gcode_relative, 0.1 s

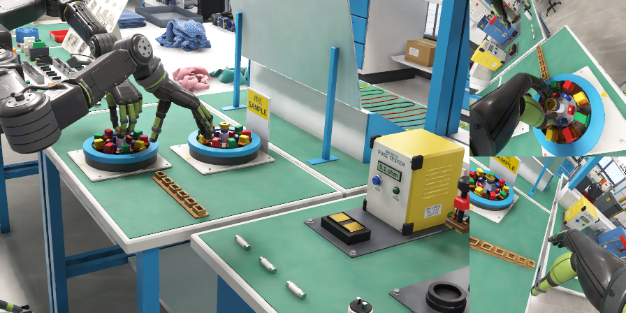R 382 -402 191, 0 1 -100, 99 -16 0, 96, tips 15 -12 123, 21 106 124, 4 106 125, -13 107 122, -28 104 102. L 376 -62 97, 0 0 -100, -12 99 0, 37, tips 15 -21 125, 24 -72 125, 7 -72 125, -10 -40 66, -22 -39 60. Base. Camera -258 -1698 733, 48 79 -38, 86 -51 3

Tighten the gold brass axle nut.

T2 G91 G1 X-0.3 Y0.2 Z0.0 A0.0 B-0.1 C6.3 S36.7
